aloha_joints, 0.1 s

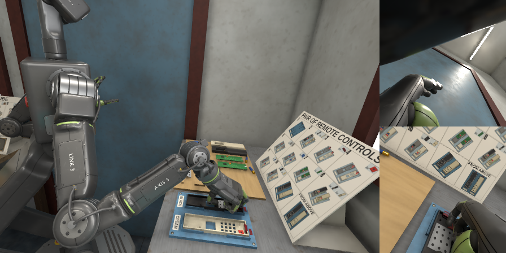R joints -12 38 32 115 30 -81 35, 381 -507 11, 12 11 -99, 75 -66 2, 30, tips 16 16 108, 16 79 108, 6 44 68, -10 42 60, -22 40 54. L joints -45 16 -17 139 6 65 -5, 217 147 264, 84 -24 49, 44 -24 -86, 96, tips 15 12 123, 21 -106 124, 4 -106 125, -13 -107 122, -28 -104 102. Torso joints 361. Base. Camera -18 -821 435, 56 76 -33, 81 -58 8
[-0.781, 0.272, -0.303, 2.418, 0.103, 1.143, -0.083, 1.00, 0.015, 0.012, 0.123, 0.021, -0.106, 0.124, 0.004, -0.106, 0.125, -0.013, -0.107, 0.122, -0.028, -0.104, 0.102, -0.202, 0.660, 0.552, 2.013, 0.524, -1.412, 0.610, 0.31, 0.016, 0.016, 0.108, 0.016, 0.079, 0.108, 0.006, 0.044, 0.068, -0.010, 0.042, 0.060, -0.022, 0.040, 0.054, 0.361, 0.000, 0.000, 0.000]

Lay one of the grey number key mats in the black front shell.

[-0.780, 0.272, -0.303, 2.418, 0.103, 1.142, -0.083, 1.00, 0.015, 0.012, 0.123, 0.021, -0.106, 0.124, 0.004, -0.106, 0.125, -0.013, -0.107, 0.122, -0.028, -0.104, 0.102, -0.202, 0.659, 0.552, 2.015, 0.523, -1.412, 0.610, 0.35, 0.016, 0.012, 0.110, 0.015, 0.079, 0.108, 0.006, 0.044, 0.068, -0.010, 0.041, 0.060, -0.021, 0.040, 0.054, 0.361, 0.000, 0.000, 0.000]
